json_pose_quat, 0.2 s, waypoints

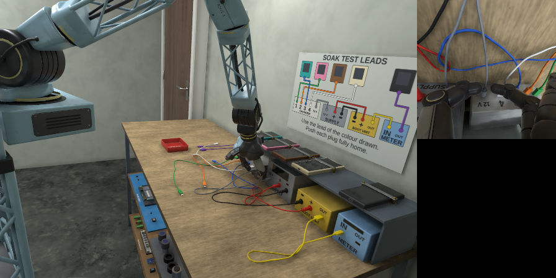R 702 -320 40, 37 5 -93, 26 95 15, 15, tips 0 -20 158, 30 125 157, 0 18 160, -30 125 157. Base. Camera -140 -821 489, 71 63 -32, 68 -73 7
{"arm": {"position": [0.702, -0.320, 0.040], "rotation": [0.182, 0.143, 0.972, 0.050], "gripper": 0.015, "thumb": [0.000, -0.020, 0.158], "index": [0.030, 0.125, 0.157], "middle": [0.000, 0.018, 0.160], "ring": [-0.030, 0.125, 0.157]}, "base": [0.000, 0.000, 0.000]}

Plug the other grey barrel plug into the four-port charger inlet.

{"arm": {"position": [0.701, -0.320, 0.039], "rotation": [0.181, 0.143, 0.972, 0.050], "gripper": 0.007, "thumb": [0.000, -0.015, 0.158], "middle": [0.000, 0.013, 0.160], "ring": [-0.030, 0.125, 0.156]}}
